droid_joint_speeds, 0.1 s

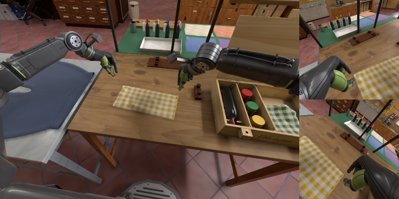R joints 94 31 -98 96 67 -63 67, 551 -65 113, -10 10 -99, 99 13 -9, 9, tips 15 30 125, 15 64 125, 7 43 74, -10 40 66, -22 39 59. L joints 80 53 -79 76 97 -57 22, 592 259 119, -18 -41 -90, -98 13 14, 8, tips 15 -30 124, 16 -63 125, 6 -43 74, -10 -40 66, -21 -39 60. Torso joints 368. Base. Head 8 50. Camera 100 12 532, 63 9 -77, 14 -99 0

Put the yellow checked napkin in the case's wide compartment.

[0.07, 0.28, 0.01, 0.58, -0.23, 0.09, 0.06, 0.90, 0.000, 0.000, 0.000, 0.000, 0.000, 0.000, 0.000, 0.000, 0.000, 0.000, 0.000, 0.000, 0.000, 0.000, 0.000, -0.21, 0.45, 0.29, 0.36, 0.24, 0.10, -0.16, 0.92, 0.000, 0.000, 0.000, 0.000, 0.000, 0.000, 0.000, 0.000, 0.000, 0.000, 0.000, 0.000, 0.000, 0.000, 0.000, 0.002, 0.000, 0.000, 0.00, 0.00, 0.00]
